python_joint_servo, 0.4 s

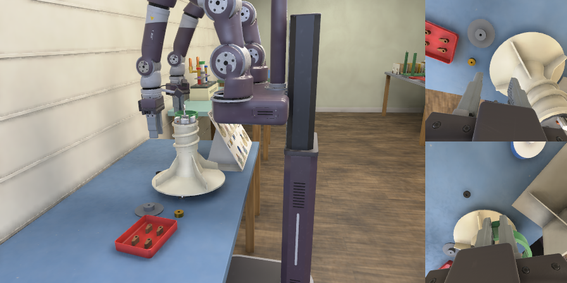R joints -5 11 39 106 0 23 44, 383 -161 271, 2 0 -100, -63 -78 -1, 13. L joints -2 7 40 116 2 18 8, 329 180 265, -2 -1 -100, 13 -99 1, 42. Torso joints 773. Base. Camera -159 1135 548, 28 -92 -29, -96 -28 -4
right.servo_j([-0.088, 0.198, 0.678, 1.842, -0.008, 0.401, 0.771])
right.gripper.move(0.013)
left.servo_j([-0.027, 0.124, 0.693, 2.026, 0.026, 0.316, 0.134])
left.gripper.move(0.042)
torso.move(0.773)
base.move(0.000, 0.000, 0.000)

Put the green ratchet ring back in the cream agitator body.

right.servo_j([-0.290, -0.105, 0.566, 2.046, -0.004, 0.626, 1.463])
right.gripper.move(0.000)
left.servo_j([0.112, 0.399, 0.808, 1.840, 0.010, 0.105, 0.213])
